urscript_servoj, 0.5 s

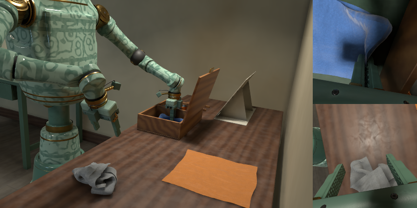R joints 54 51 -72 97 108 -76 -30, 428 -198 168, -2 44 -90, 100 0 -2, 78. L joints 30 44 -44 74 79 -88 44, 434 380 38, 1 -1 -100, -2 100 -1, 4. Torso joints 481. Base. Camera 944 -900 516, -41 87 -28, 89 45 7
servoj([0.9378, 0.8888, -1.2481, 1.6931, 1.8786, -1.3270, -0.5319]) # right
rq_move(74) # right
servoj([0.5241, 0.7656, -0.7734, 1.2890, 1.3740, -1.5297, 0.7690]) # left
rq_move(246) # left
set_torso([0.481])
set_base([0.000, 0.000, 0.0000])

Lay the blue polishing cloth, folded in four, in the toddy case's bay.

servoj([0.5242, 0.7728, -0.7670, 1.2740, 1.3792, -1.5223, 0.7454]) # left
rq_move(250) # left
set_base([0.000, 0.000, 0.0001])
